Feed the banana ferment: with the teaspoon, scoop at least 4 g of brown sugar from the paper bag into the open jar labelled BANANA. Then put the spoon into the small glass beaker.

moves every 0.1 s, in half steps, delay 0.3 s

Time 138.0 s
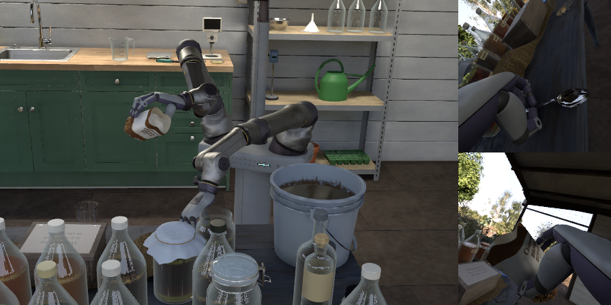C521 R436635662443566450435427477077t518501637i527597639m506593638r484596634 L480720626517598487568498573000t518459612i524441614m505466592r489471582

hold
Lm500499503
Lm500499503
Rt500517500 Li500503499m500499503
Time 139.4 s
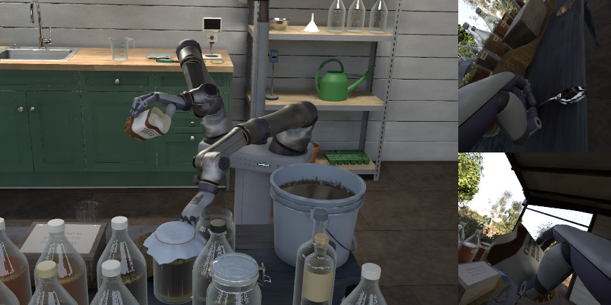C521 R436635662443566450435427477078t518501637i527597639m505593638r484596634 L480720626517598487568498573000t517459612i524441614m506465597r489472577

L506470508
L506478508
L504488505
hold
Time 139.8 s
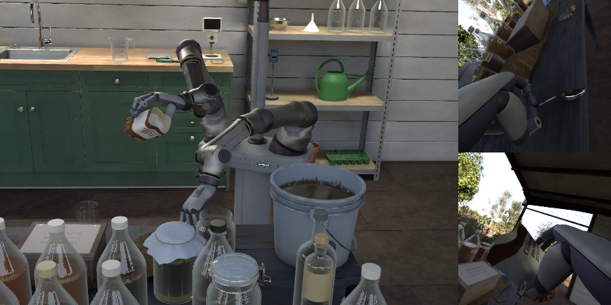C521 R436635662443566450435427477078t518501637i527597639m506593638r484596634 L481713627517598487568498573000t518459612i524442614m505464599r489472577

hold
L502496499498498501500
L503490496499492503500
L507484492497484504500
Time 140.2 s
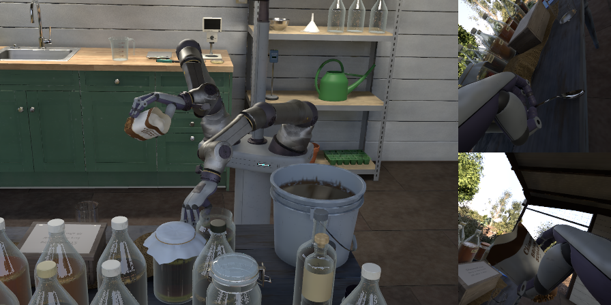C521 R436635662443566450435427477078t518501637i527597639m505593638r484596634 L481711628517598487568498573000t518459612i524442614m505464599r489472577

L508478489494478505500
L513470485493472508500
L513468485493470508500
L516468488491468509500
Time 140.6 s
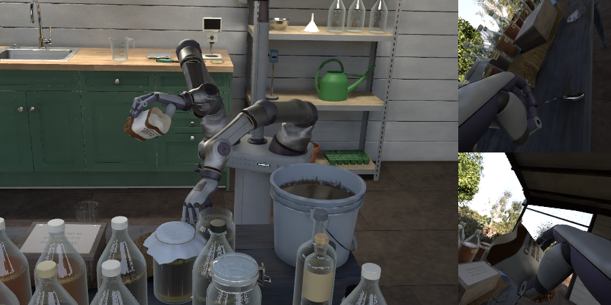C521 R436635662443566450435427477078t518501637i527597639m505593638r484596634 L482709627517598487564500577000t518459612i524442614m505464599r489472577

L514470491489466510500
L516474492487466510500
L515476495485468511500
L517476499485470511500
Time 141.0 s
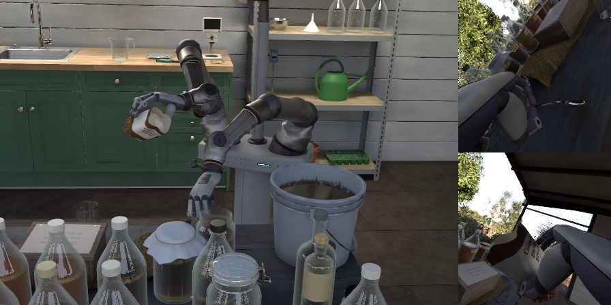C521 R436635662443566450435427477078t518501637i527597639m505593638r484596634 L485702624514598483542509590000t518459612i524442613m505464599r489472577

L516480501486470513500
L517482503484470514500
L518484505484470514500
Rt499518500 L519484507482470513500
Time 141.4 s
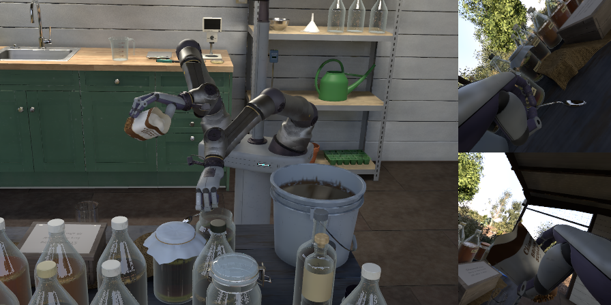C521 R436635662443566450435427477078t518501637i527597639m506593638r484596634 L489696623511596476519522596000t518459612i524442613m505464599r489472577

L517486508482470513500
L517490508483472515500
L518490509481474516500
L518492511480474514500
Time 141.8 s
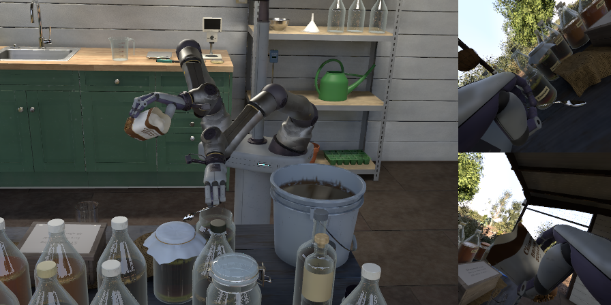C521 R436635662443566450435427477078t518501637i527597639m505593638r484596634 L492693624508594467498534594000t518459612i524442613m506464599r489472577

L517492512480476514500
L516496510482478513500
L514496507485480511500
L509498505490486507500
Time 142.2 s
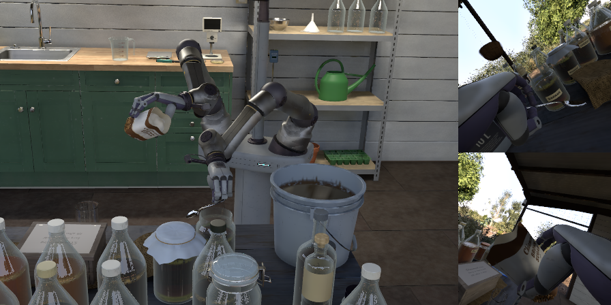C521 R436635662443566450435427477078t518501637i527597639m505593638r484596634 L496690625506588453472547584000t518459612i524442613m505464599r489472577

L506498504494492505500
hold
hold
hold
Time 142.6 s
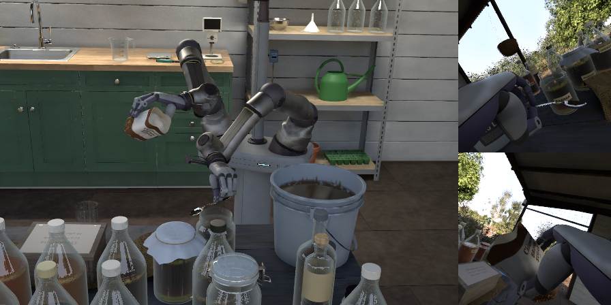C521 R436635662443566450435427477078t518501637i527597639m506593638r484596634 L499689627506583445459552575000t518459612i524442613m506464599r489472577

R497494495502496499500
R493488485505492497500
R487480477514486496500
R483476468519482493500
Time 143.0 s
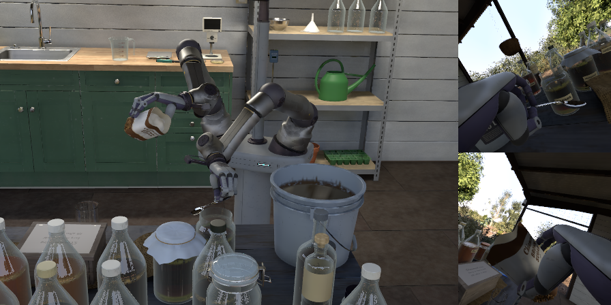C521 R436635662444566450435427477078t518501637i527597639m506593638r484596634 L499689627506583444458553574000t518459612i524442613m506464599r489472577

R479472464519478493500
R478470462519474493500
R479470464519472493500
R478472462517472494500
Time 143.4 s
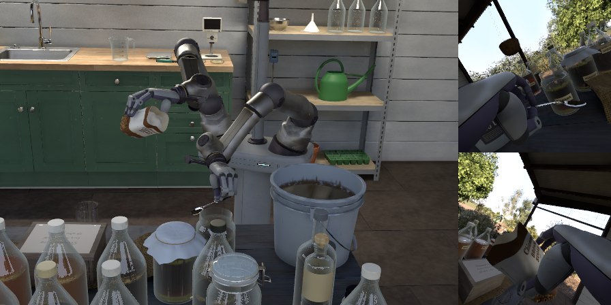C521 R433631656452573452436433462078t518501637i527597639m505593638r484596634 L499689627506583445458553574000t518459612i524442613m506464599r489472577

R479476464515472493500
R479478465513470494500
R478482466509468496500
R479488468505468497500
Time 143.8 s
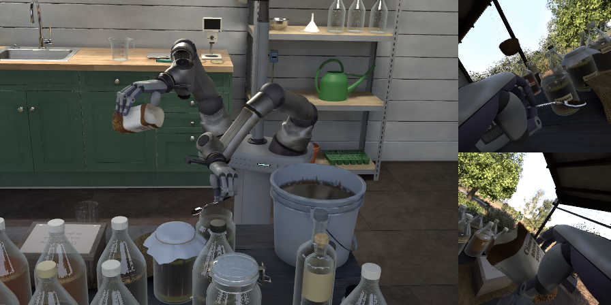C521 R429626648466582454443443441078t518501637i527597639m506593638r484596634 L499689627506583445458553574000t518459612i524442613m506464599r489472577

R480492472504468498500
R482498475500468500500
R484504481496468502500
R486508484495470503500
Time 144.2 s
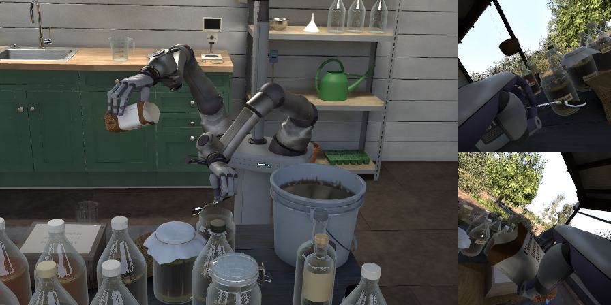C521 R425623641480586454457450425077t518501637i527597639m506593638r484596634 L499689627506583445458553574000t518459612i524442613m506464599r489472577

R489514485492472502500
R492518488488472503500
R495522489484472503500
R498526490482474504500
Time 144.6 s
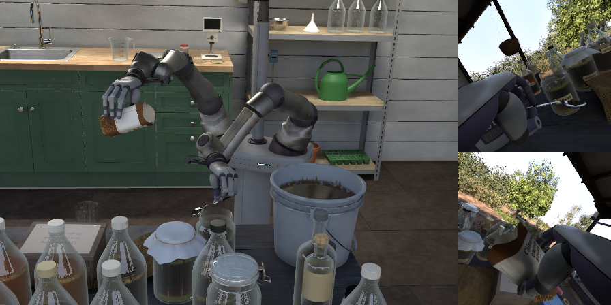C521 R423625636491585448475447419077t518501637i527597639m505593638r484596634 L499689627506583445458553574000t518459612i524442613m505464599r489472577

R502530490480476505500 L496494502498500501500
R507532490478478504500 L495486504496500502500
R510536489474480506500 L490474507495502503500
R512538488472482506500 L486462509493502503500
